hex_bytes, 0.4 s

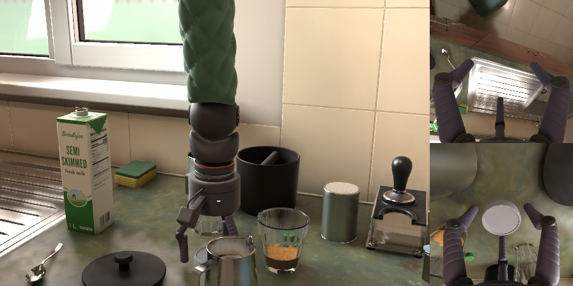R -2 422 752, 0 100 0, -99 0 -13, 88. L -542 208 698, 0 100 0, -93 0 -38, 102. Camera 435, 0 28 96, 100 0 0

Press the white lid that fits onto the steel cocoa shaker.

8008008007FC80680187B800800800800800800000
